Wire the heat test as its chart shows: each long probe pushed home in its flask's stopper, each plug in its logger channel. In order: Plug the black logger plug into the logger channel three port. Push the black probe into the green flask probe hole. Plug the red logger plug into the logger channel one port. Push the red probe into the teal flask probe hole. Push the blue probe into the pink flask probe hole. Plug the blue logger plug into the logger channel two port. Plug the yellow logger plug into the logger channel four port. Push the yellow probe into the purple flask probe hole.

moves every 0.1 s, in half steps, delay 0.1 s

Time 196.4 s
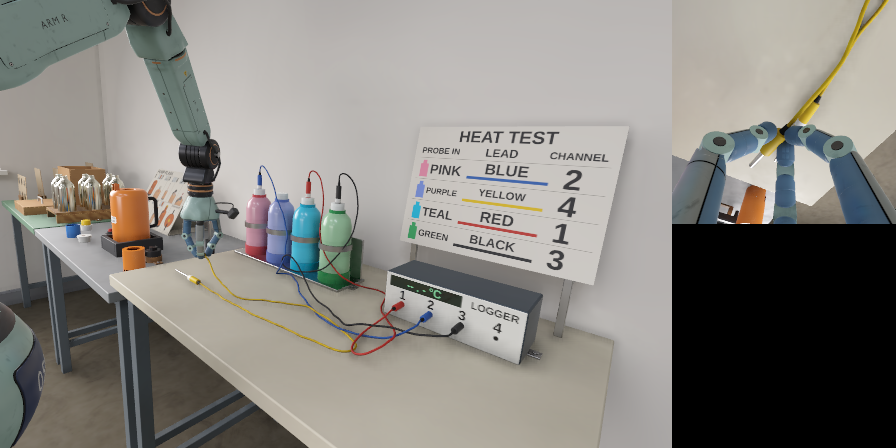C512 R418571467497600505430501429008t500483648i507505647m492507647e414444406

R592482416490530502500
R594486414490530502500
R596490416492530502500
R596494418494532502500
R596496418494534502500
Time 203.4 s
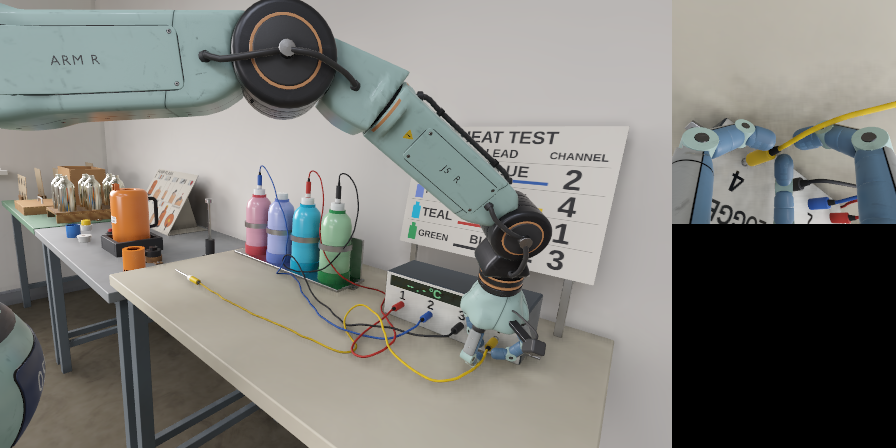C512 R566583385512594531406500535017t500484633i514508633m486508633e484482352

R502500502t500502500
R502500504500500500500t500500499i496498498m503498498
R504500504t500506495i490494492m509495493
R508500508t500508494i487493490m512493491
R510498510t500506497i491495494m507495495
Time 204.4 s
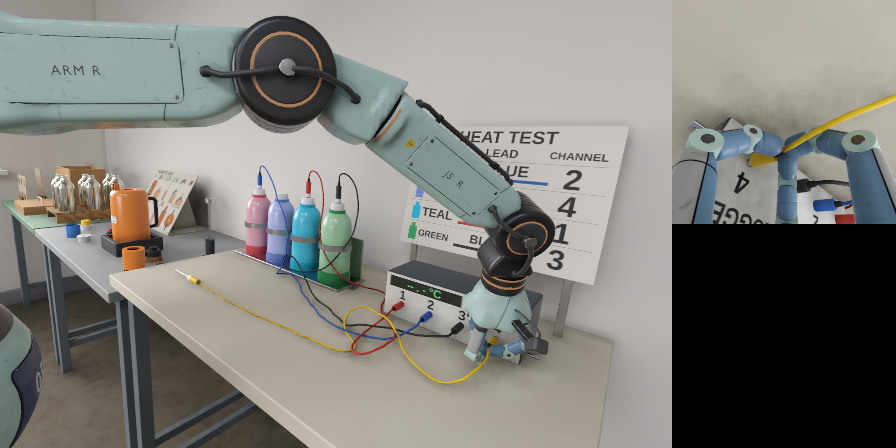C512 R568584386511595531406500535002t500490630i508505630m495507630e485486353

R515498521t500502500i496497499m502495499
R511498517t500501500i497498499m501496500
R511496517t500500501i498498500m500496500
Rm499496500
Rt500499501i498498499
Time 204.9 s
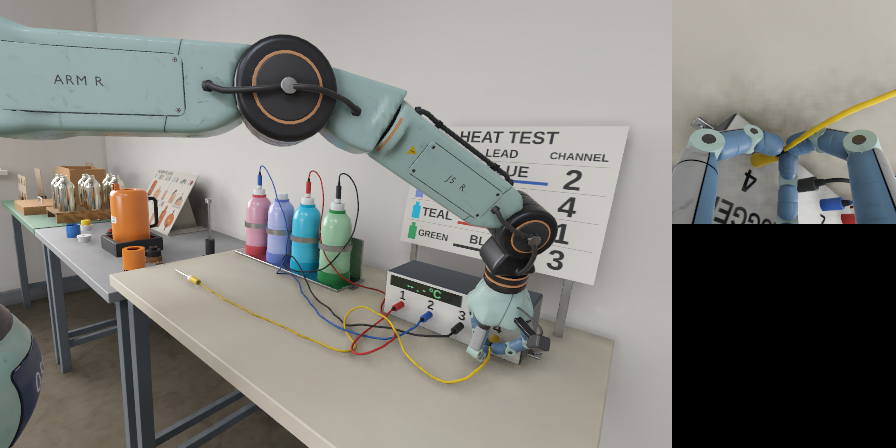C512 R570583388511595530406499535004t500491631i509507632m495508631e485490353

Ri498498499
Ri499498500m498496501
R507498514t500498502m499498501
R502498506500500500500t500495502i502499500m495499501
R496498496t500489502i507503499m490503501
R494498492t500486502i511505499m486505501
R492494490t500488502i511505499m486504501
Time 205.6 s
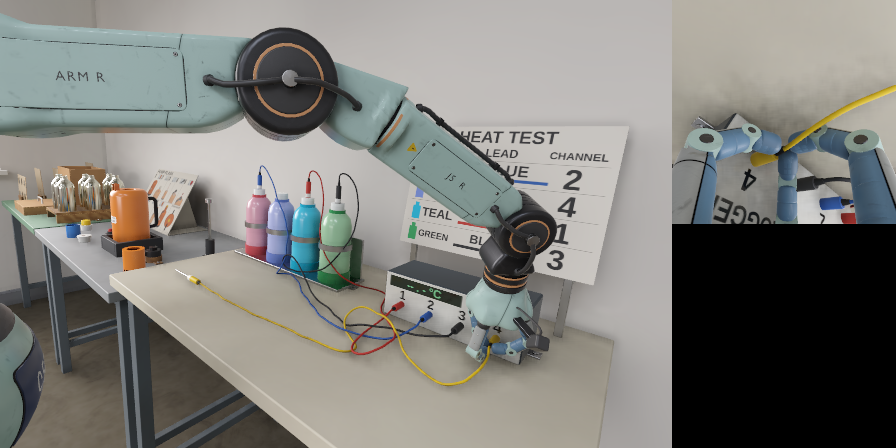C512 R569583388511594531407500536010t500486632i511508633m492508632e485488353

R488484489t500494500i509504500
R486472491i506502500m496501500
R472462501498498504500i502500500
R455456514494496508500i499499500
R428458535492492510500
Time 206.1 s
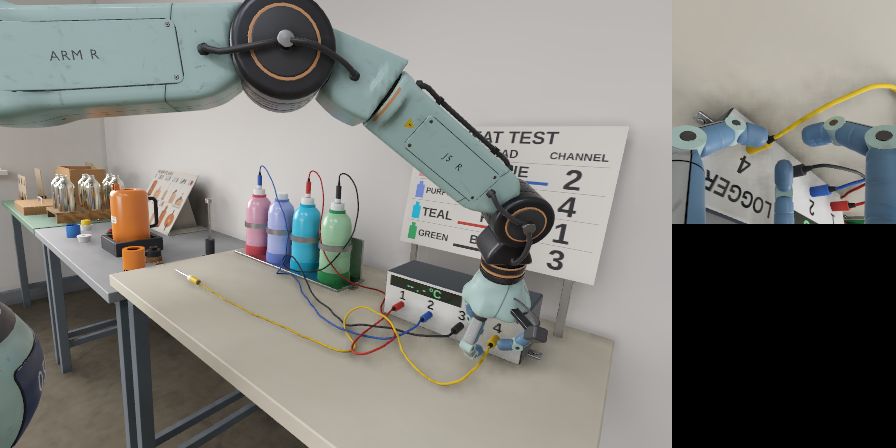C512 R565578386510595530406499535035t500475633i523513632m479512632e483478353

R404466548489488512500
R392472555487484513500
R389478557487482513500
R387482559487482511500
R385486559488480509500
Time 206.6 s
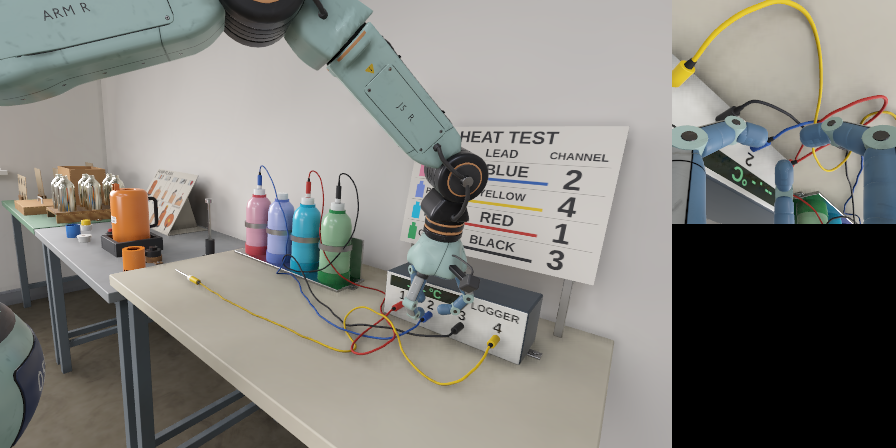C512 R540569398499598522403493525033t500475633i521512632m479512632e473458362

R387490559488478507500
R387492561490476508500
R387494561490474506500
R387494561490474506500
R387496561492474504500
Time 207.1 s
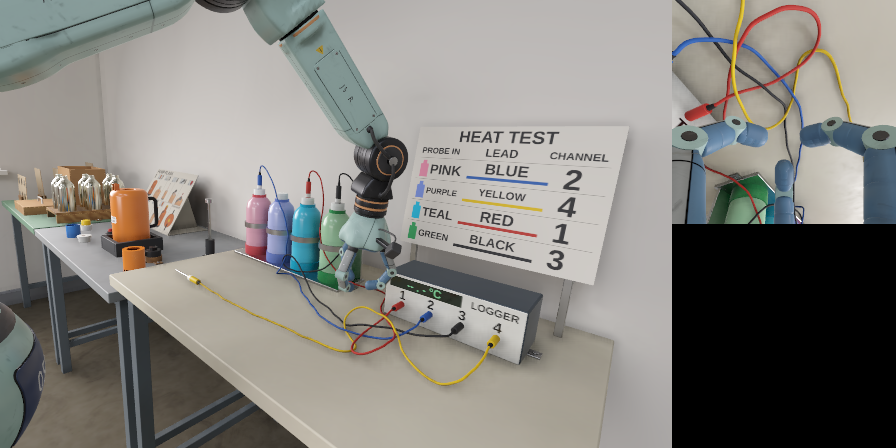C512 R509567413490599510401490505033t500475633i521512632m479512632e460446374

R387498561492472502500
R387500559492470500500
R389502559494470500500
R389502559496468500500
R389504561498468498500
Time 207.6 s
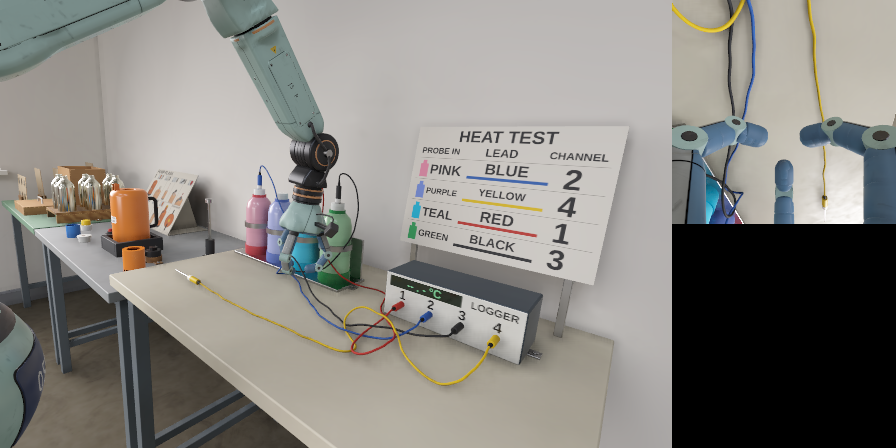C512 R479566429489599500403489480033t500475633i521512632m479512632e446440385

R387506559498468496500
R389506559498468496500
R387510559500466496500
R389514559502468496500
R389516559504468496500
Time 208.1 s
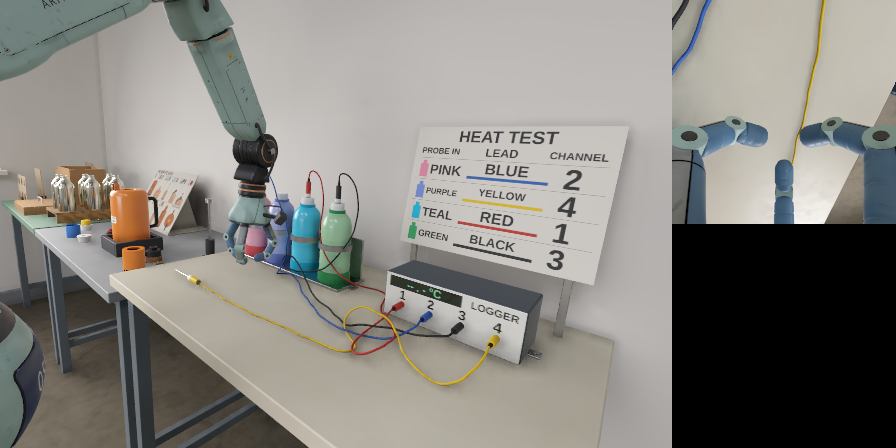C512 R448568445494600495413492451033t500475633i521512632m479512632e430439396

R394518555506468496500
R404522550506472496500
R420526543506478496500
R441526531506484498500
R457526522504488498500
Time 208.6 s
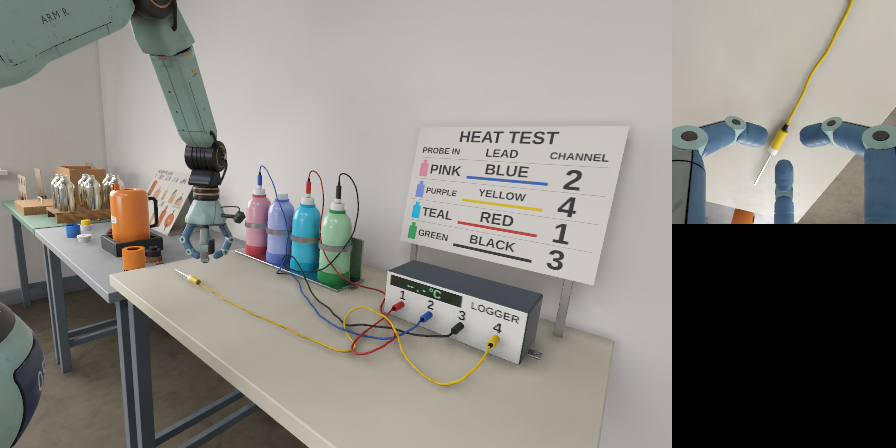C512 R422573459500600498429498430033t500475633i521512632m479512632e415443406

R475522513
R488520505502498500500
hold
R500502500
R500500500
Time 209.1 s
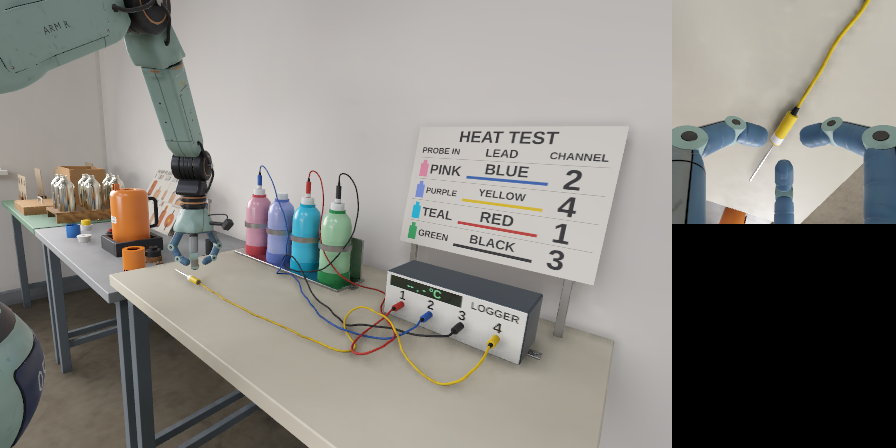C512 R415579462500600500433500426033t500475633i521512632m479512632e412447409

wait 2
R500504498
R500510494
R500518492500498500500
R500524490
R500530490
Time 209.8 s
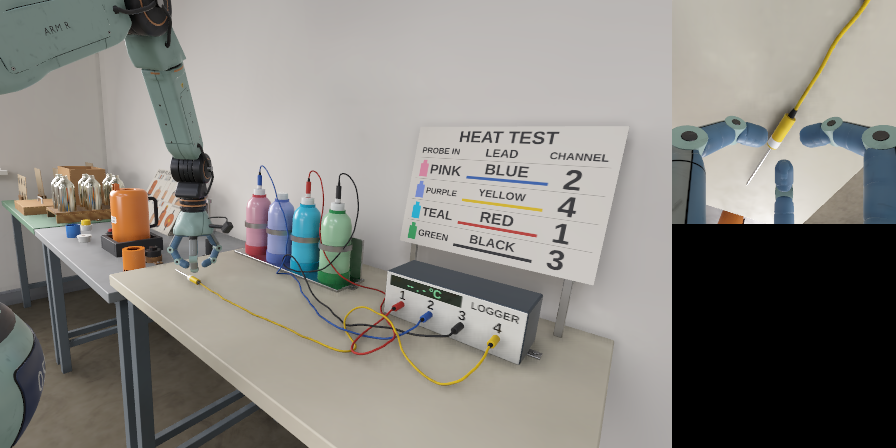C512 R415581461500600500433500426033t500475633i521512632m479512632e412448410

R502532492500500502500
R500530494
R500524498
R500516500
R500510500
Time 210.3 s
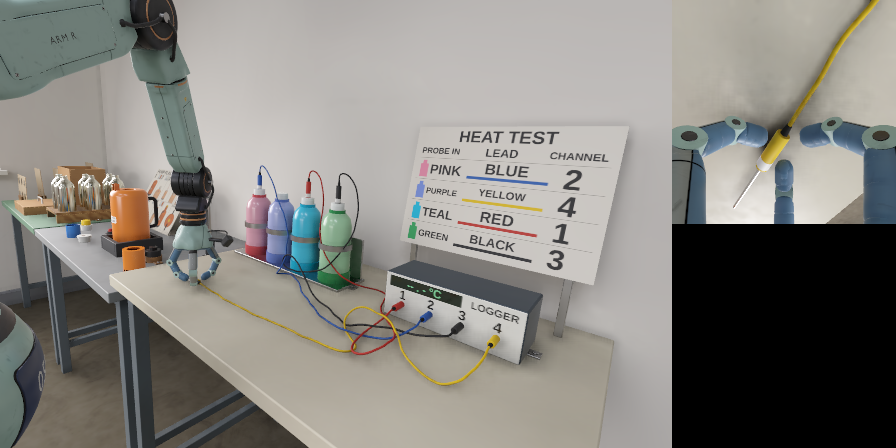C512 R415589459499600500433499425033t500475633i521512632m479512632e413453412

hold
hold
hold
Rt500505500i496498500m504498500
hold
Ri496498500m504498500
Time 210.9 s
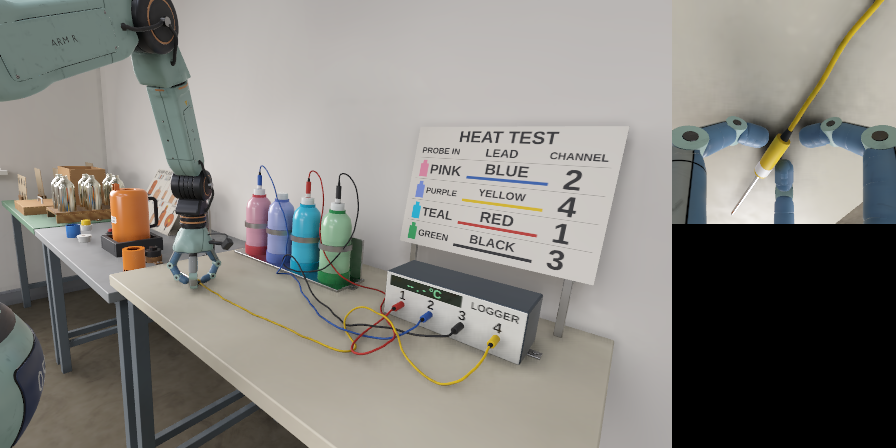C512 R415590459500600500433499425030t500477632i520511632m480512632e413454413

Rt500503500i496498500m504497500
Rt500503500i496498500m504497500
Rt500503500i496498500m504497500
Rt500501500i496498500m502499500
Rt500498500i496498500m499500500
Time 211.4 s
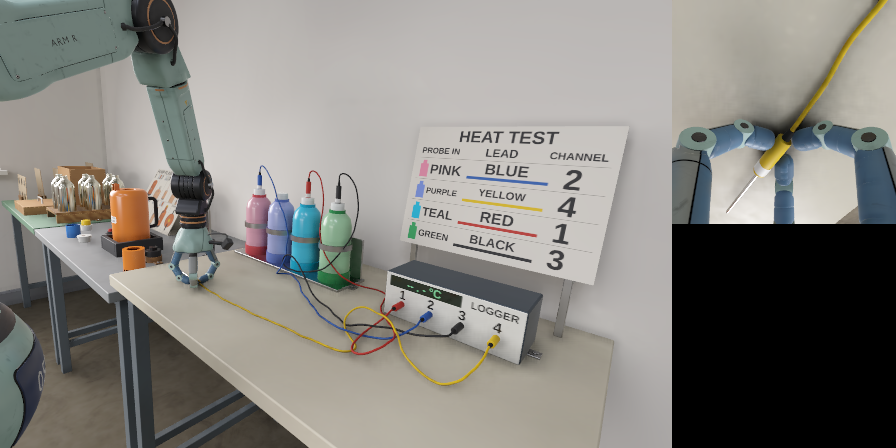C512 R415590459500600500433500425018t500482633i514508632m485509633e413454413

Ri496498500
Rt500503499i498498499m503498498
Rt500508496i493496494m510495494
hold
Ri494496494m507495495
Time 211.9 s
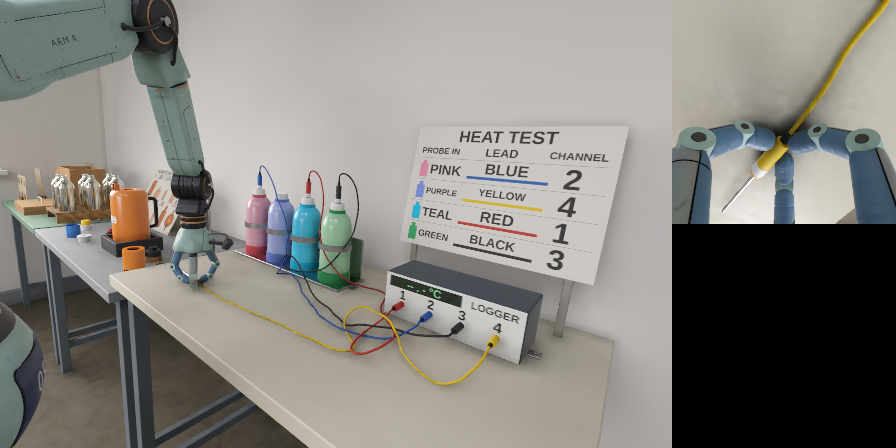C512 R415590459500600500433499425012t500483632i510507631m489507630e413454413

Rt500507496i494494495m505495497
Rt500508495i493493495m505494496
Rt500509495i493493495
Rt500511494i492492494m507493495
hold
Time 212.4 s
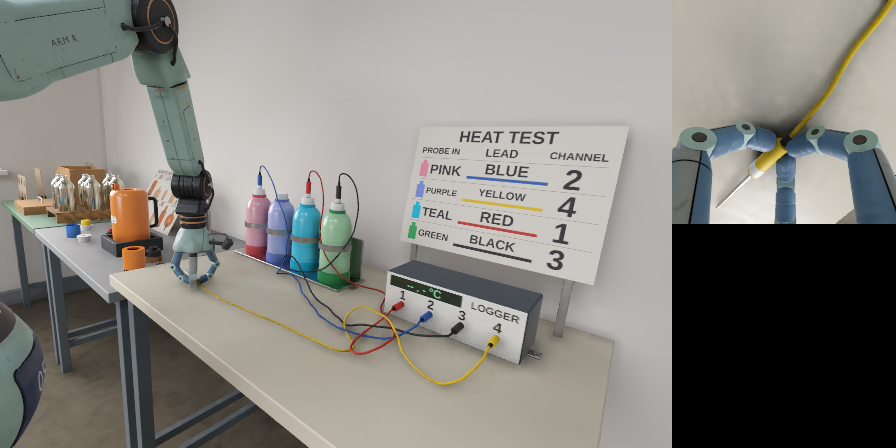C512 R415590459500600500433499425009t500483632i508506630m491507630e413454413

Ri492492493m507492494
R500490500t500511493i491491493m507492494
R500472502500498498500t500512492i491491492
R502448504500494496500t500512493i489492491m511492491
R504426506500490494500t500513493m511491491
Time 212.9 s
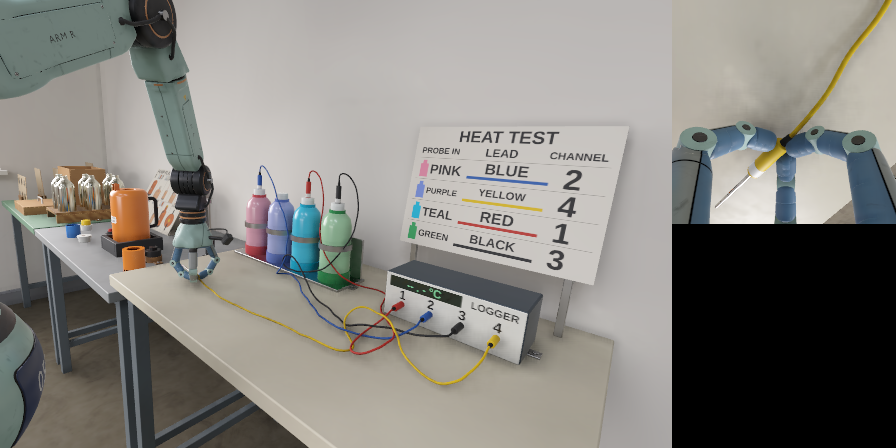C512 R415586459500600500434500425008t500484632i507506630m492507630e413452412

R506406510500482490500i488491490m511491490
R509390518501472482500t500514492i487490489m512490489
R513388527501464474500t500515491i486490488m513489488
R515394531499460466500
R517404533500460462500
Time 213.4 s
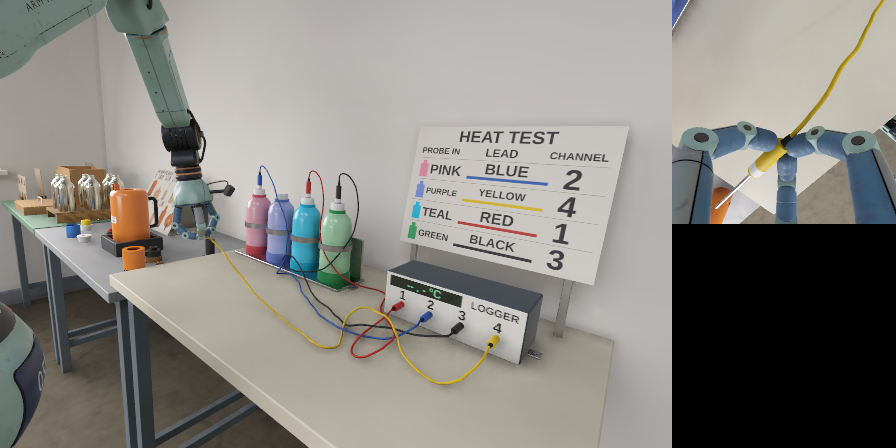C512 R418559464516599503455510411008t500484632i507507631m493507631e408436402

R518410537500460458500
R518418537498460456500
R520424539498462454500
R522430539500462452500
R522432539500464450500
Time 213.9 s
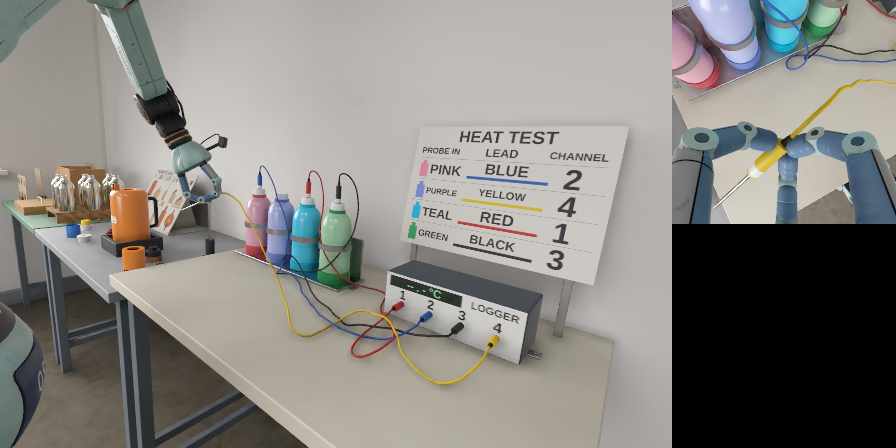C512 R424536474550585515497519402007t500485632i507507631m494508631e400429396

R524436541500466450500
R526440543500466450500
R530444545500468448500
R534446548502468446500
R538450552502468446500
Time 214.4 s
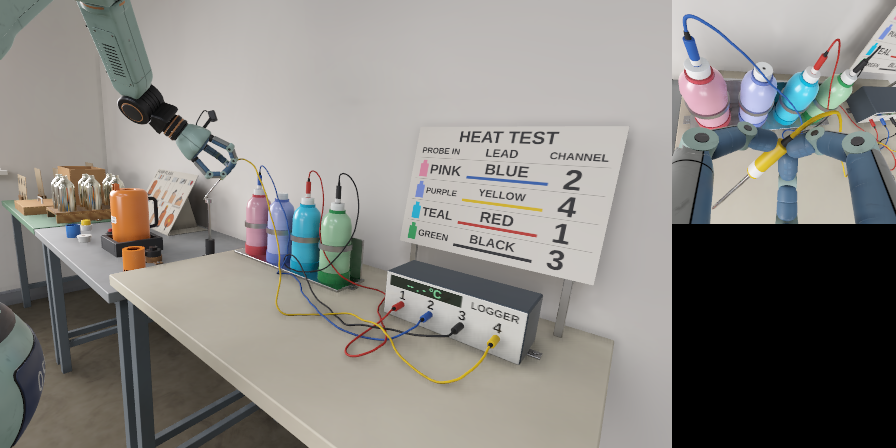C512 R433518486575556535535511407007t500485632i507507631m494508630e396429396

R542452554502470448500
R549456560504470448500
R559460567506470450500
R563470567504476456500
R563480563503482466500
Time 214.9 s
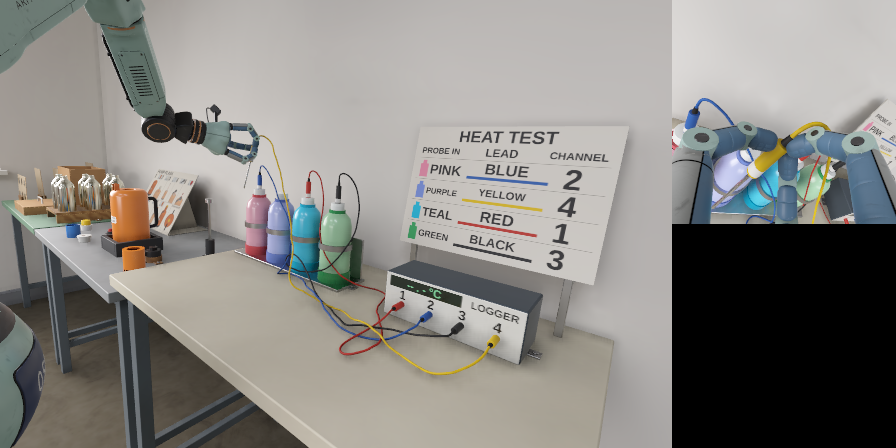C512 R446504503580517558560491420007t500485633i507507631m494508630e400434401

R558492555503486476500
R548500542501492486500
R537504530500496492500
R525506519
R514506511
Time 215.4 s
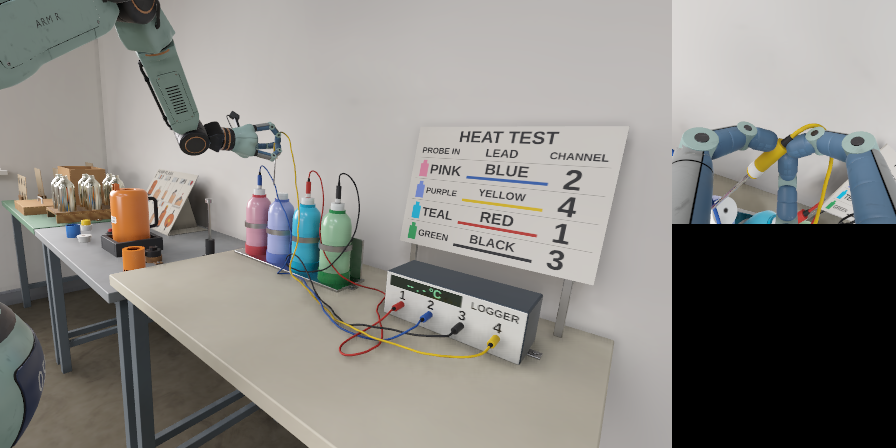C512 R458501516576504565564482425007t500485632i507507631m494508630e407443408

R506504502500498500500
hold
hold
hold
R504502496500500496500
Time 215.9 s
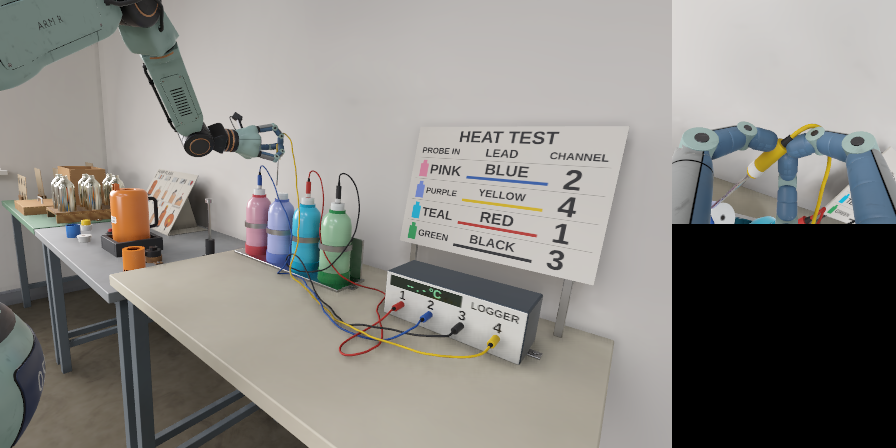C512 R459502516576503565565482426007t500485633i507507631m494508630e408445408

R508504492500500494500
R511508488498500492500
R511510484498500492500
R509512488500500494500
R506512494500500496500
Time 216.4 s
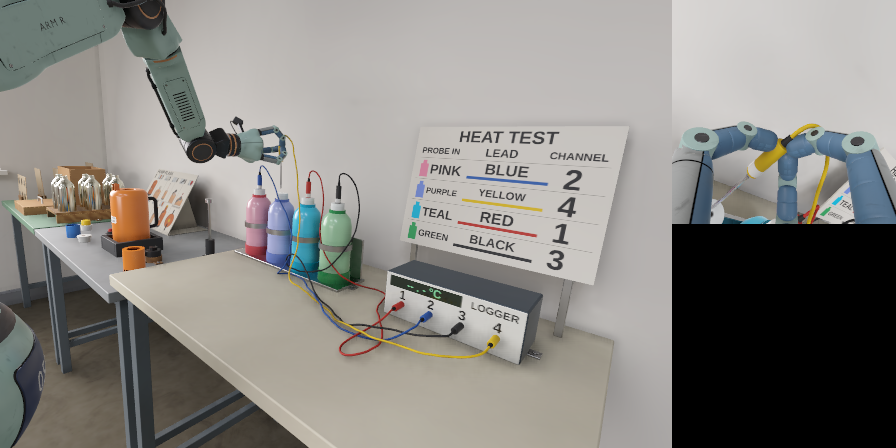C512 R462503514576499565564478426007t500485633i507507631m494508630e410445409

R504514498
R502512498
R500514500
R500518500
R500524500
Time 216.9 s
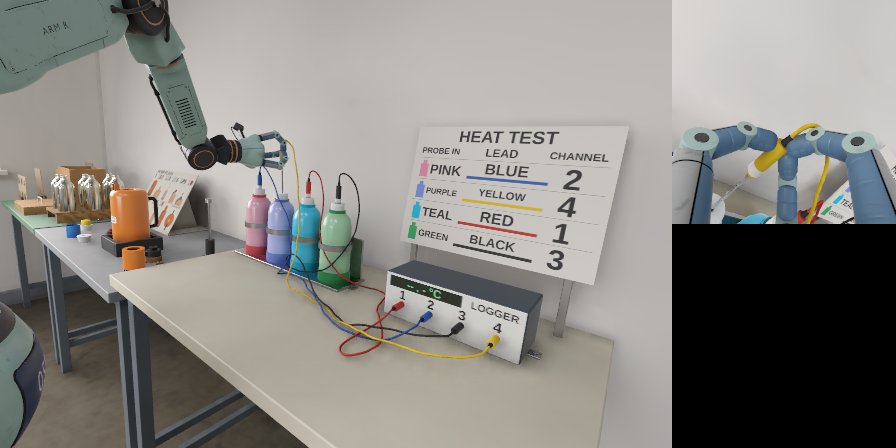C512 R462507513576498565563477426007t500485633i507507631m494508630e411447410

R500530500
R500532500
R498534500
R498536500
R498540502
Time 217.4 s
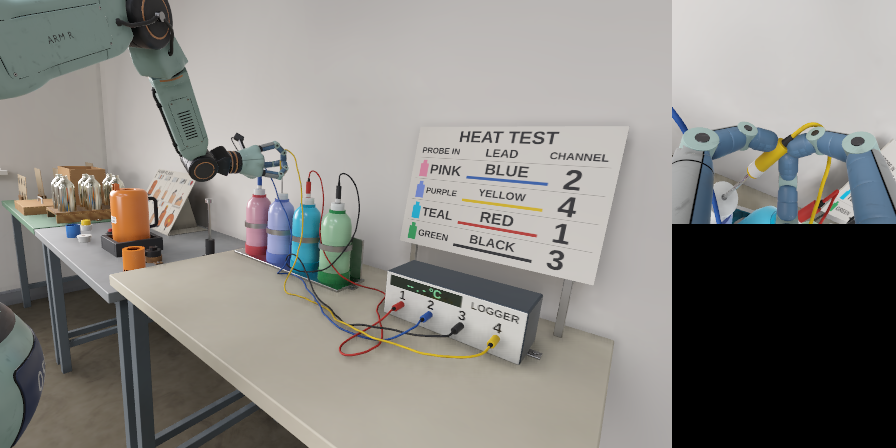C512 R463514513576498565563478426007t500485633i507508631m494508631e411452413

R498544502
R496544500
R496550500i485488486
R496542502
R496536500
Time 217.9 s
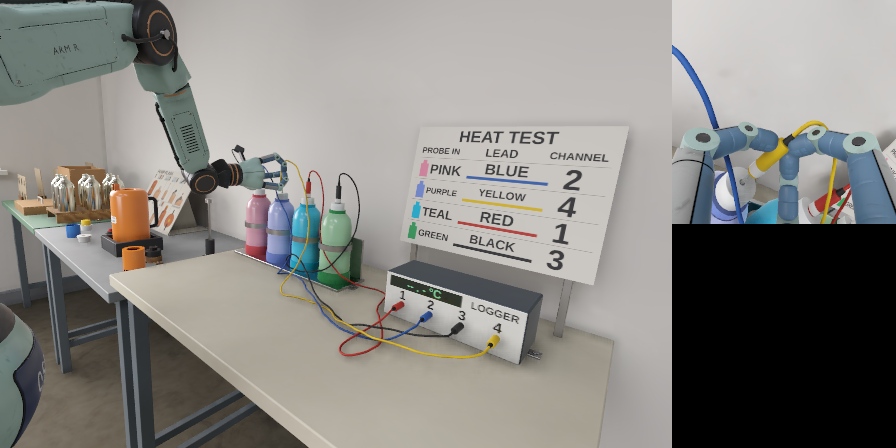C512 R463523513576498565563478426008t500485633i507508632m495509631e411458415

R496530500
R496524500
R496520500
hold
hold
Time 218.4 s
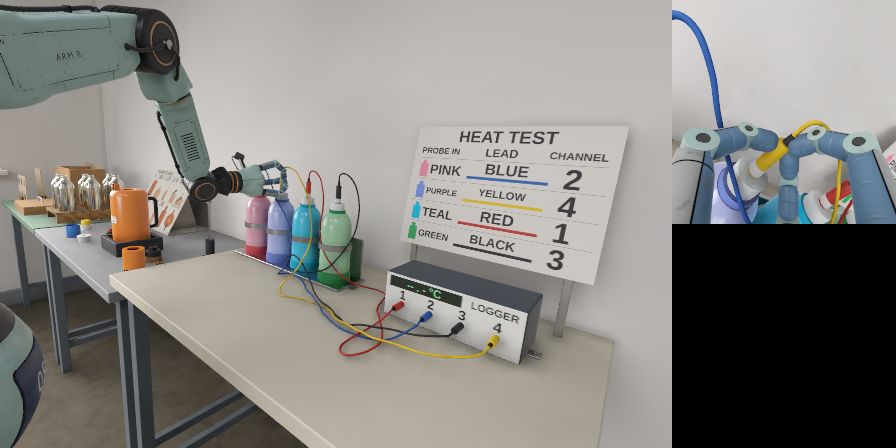C512 R463527513576498565563478426008t500485633i507508632m495509631e412461417

R498506500t500514491i485488487m513489488
R500502500500500500500t500507495i493493493m505494494
R498500500t500492500i509502500m490503501
R496498498t500482502i521509503m478509504
R492496496t500481502i523510504m476511504
R488494491i521509503m481507503
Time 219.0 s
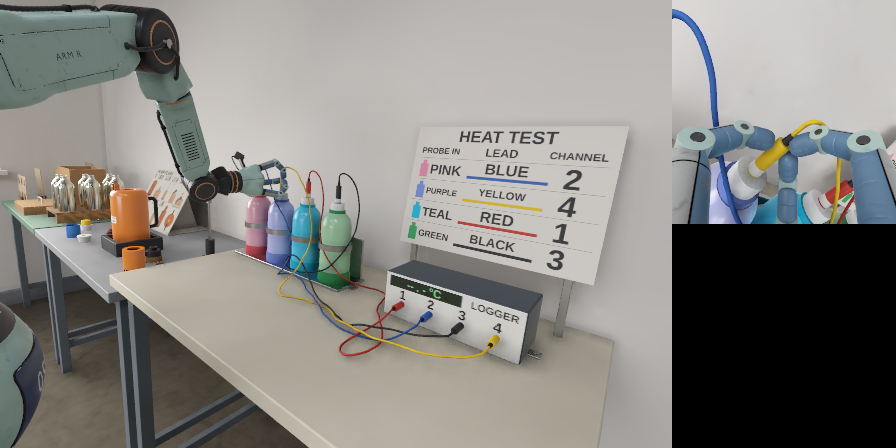C512 R463527513576498565563478426020t500479633i513510631m488510632e412461417

R481496485t500495501i509504501m491502501
R473496479i502501500m497500500
R463496470i498499500
R456494462m501500500
R448492456
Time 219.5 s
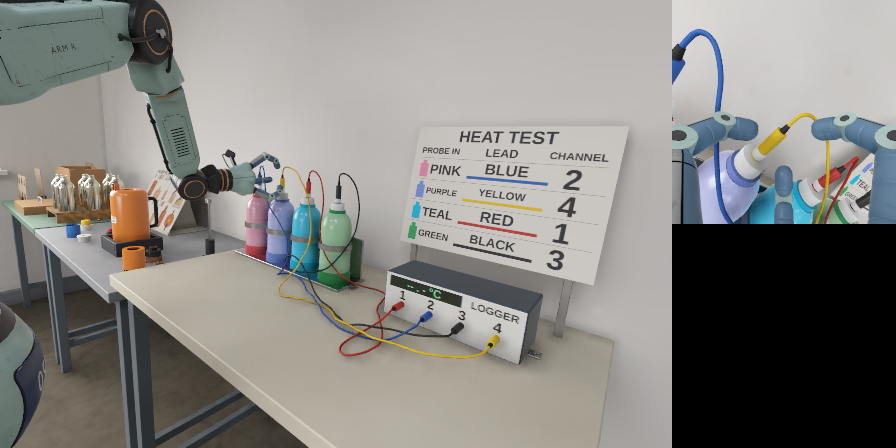C512 R456525508576498565563478426053t500466635i530518635m470517635e409457415

R444490452
R440490449
R440490449
R444490452
R450492458
